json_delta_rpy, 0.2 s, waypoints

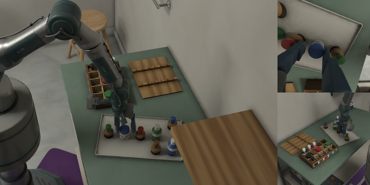R 447 -302 57, 0 0 -100, -80 59 0, 52. Base. Camera -156 -1238 1432, 42 56 -72, 82 -57 4

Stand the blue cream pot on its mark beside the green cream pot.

{"arm": {"position": {"x": 0.2, "y": -0.2, "z": 0.6}, "rotation": {"roll": -0.3, "pitch": 0.4, "yaw": 0.0}, "grip": 0.44}, "base": {"forward": 0.0, "left": -0.1, "turn_left": 0.0}}
